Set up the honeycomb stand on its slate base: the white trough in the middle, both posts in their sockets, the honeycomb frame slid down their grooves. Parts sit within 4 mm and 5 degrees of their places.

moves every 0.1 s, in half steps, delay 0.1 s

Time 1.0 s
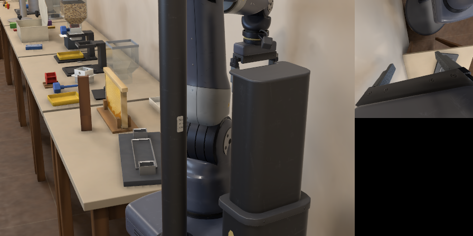C521 R554620615500600500413500450110e515537543

hold
B500502500
B500509500
B501518500
B501528500
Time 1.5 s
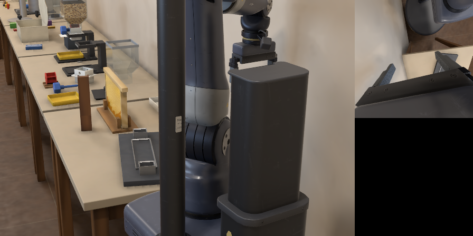C521 R552620614500600500413500450110e514537543

B501536499
B501543499
B502550499
B502556500
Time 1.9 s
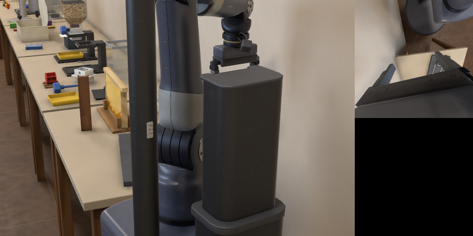C521 R538620606500600500413500450110e501537536

B502561500
B502565499
B502568499
B502570499
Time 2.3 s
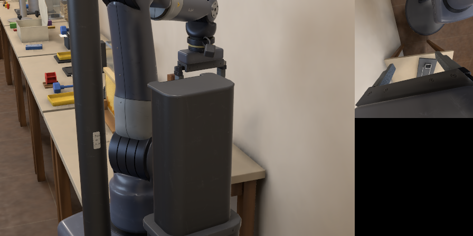C521 R514620593500600500413500451110e478537524

B503570499
B503569499
B502568499
B502564500
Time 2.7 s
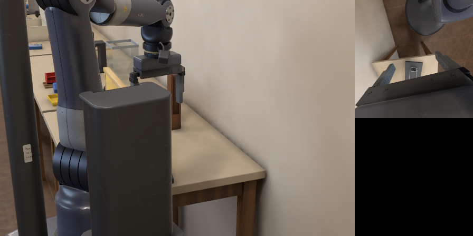C521 R487620579500600500413500451110e451537510

B502560500
B502554499
B501549499
B501542500
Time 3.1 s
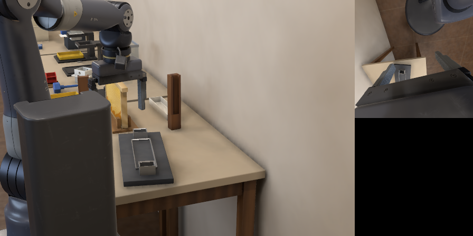C521 R465620568500600500413500451110e428537498

B501534500
B501525499
B501516499
B501508500
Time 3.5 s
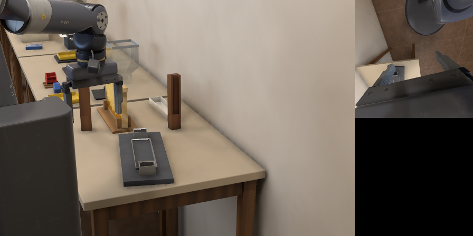C521 R452620561500600500413501451110e414537491

B502503498
B504503494
B508507488
B513511482
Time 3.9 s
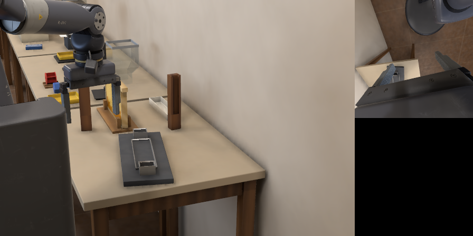C521 R452620561500600500412500452110e412537490

B517514476
B520517472
B524520467
B528523461
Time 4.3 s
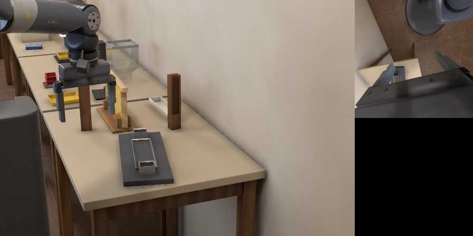C521 R448620562500600500409500459110e404537494

B532526456
B535528452
B539531447
B542533443
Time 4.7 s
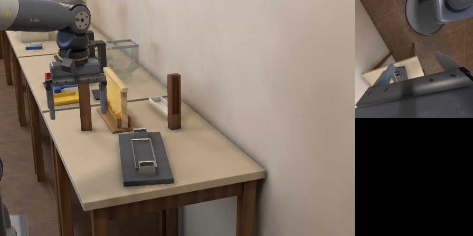C521 R442620565500600500404500472110e390537504

B544534440
B547536436
B549538433
B552540430
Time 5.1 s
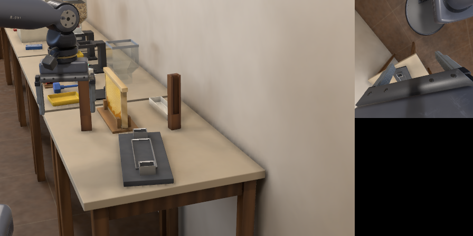C521 R435620571500600500400500490110e372537519

B554541427
B556542424
B557544422
B558544421
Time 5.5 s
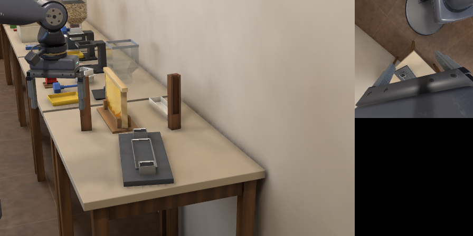C521 R427620579500600500401500513110e355537542

B559545420
B560544420
B560545420
B560545420
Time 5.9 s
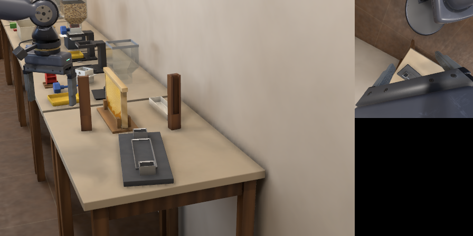C521 R422620590500600500407500536110e343537571

B559545420
B559545419
B558544421
B557543423
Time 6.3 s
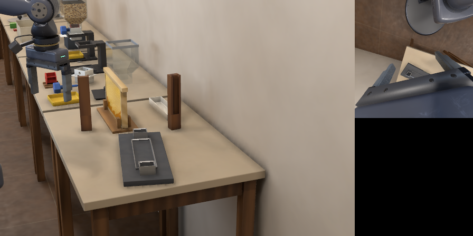C521 R419620601500600500418500557110e338537602

B555542426
B554541428
B551539431
B549538433
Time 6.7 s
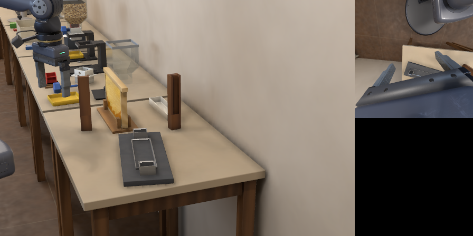C521 R419620613500600500433500574110e340537632

B546536437
B543533441
B540531445
B538530448
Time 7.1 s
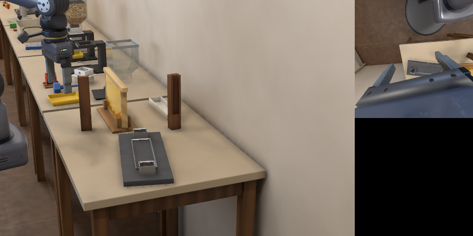C521 R421620622500600500448500585110e347537656

B534527454
B530525458
B526522463
B523519468
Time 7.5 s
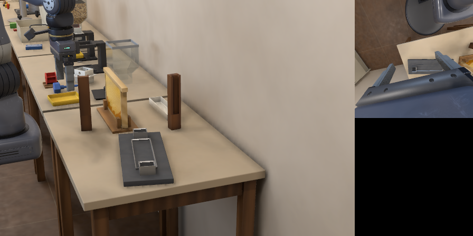C521 R423620628500600500460500592110e355537673

B519515474
B515512478
B511509484
B507507490
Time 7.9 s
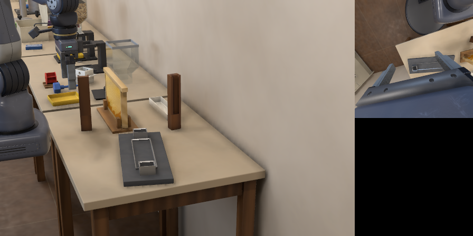C521 R425620631500600500467500594110e361537682

B503503495
hold
hold
hold
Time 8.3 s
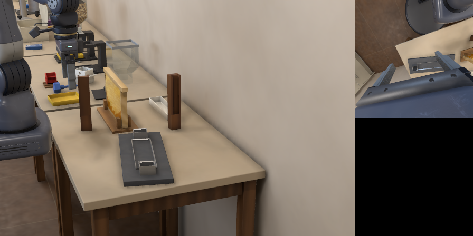C521 R425620631500600500469500595110e363537684

hold
R510504515500504500480
R523510536500508500500
R539518561500514500500
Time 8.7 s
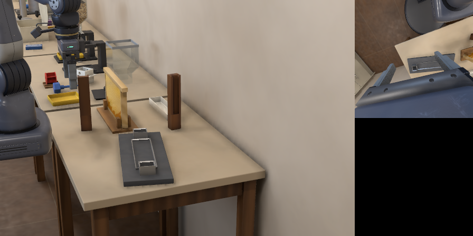C521 R426621634500600500470500596103e362537683

R550522579500518500500
R558526589500524500500
R561528594500526500500
R560528598502528499500
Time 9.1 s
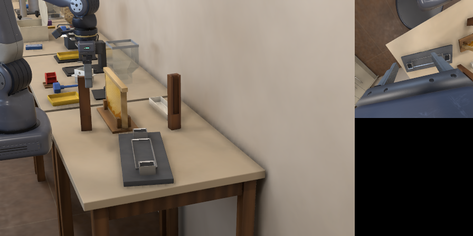C521 R438626651500600499485501599090e364537681

R559528600502530499500
R559528600501530498500
R558528602500532500500
R556528603502532501500
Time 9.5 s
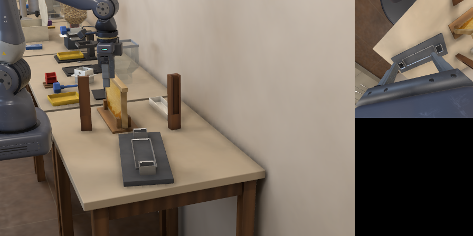C521 R450632673500600499507501600090e372537679

R554530603502534499500
R552528602501534498500
R549528605501534498500
R547528607502534499500
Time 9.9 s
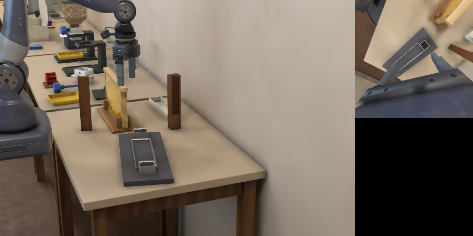C521 R462638695499600499531501595090e387539682

R544528608502536499500
R542528608502536499500
R540528607501534498500
R538528608500534500500
